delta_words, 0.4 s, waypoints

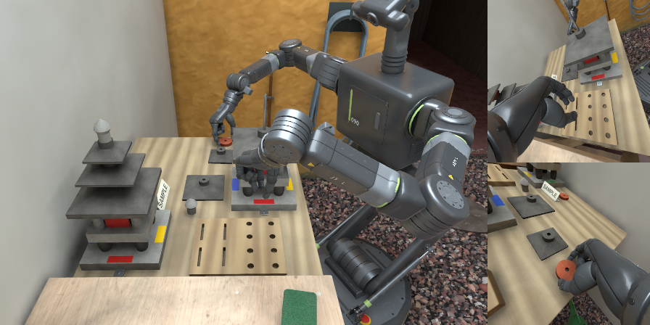R -68 695 1168, 18 94 -29, -86 1 -51, 28, tips 15 17 124, 15 76 125, 6 44 68, -10 40 60, -21 39 55. L 42 503 633, 0 100 0, 46 0 -89, 20, tips 15 -29 125, 23 -64 125, 7 -64 125, -10 -40 66, -21 -39 59. Base. Camera 700, 0 56 83, 100 0 0

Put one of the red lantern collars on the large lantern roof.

R up 40 near 10 close 14t501515498i501486498m500500496r500501497l500501497 L right 0 open 1t500500499i500500500m500500501r500500500l500500499 B500501500
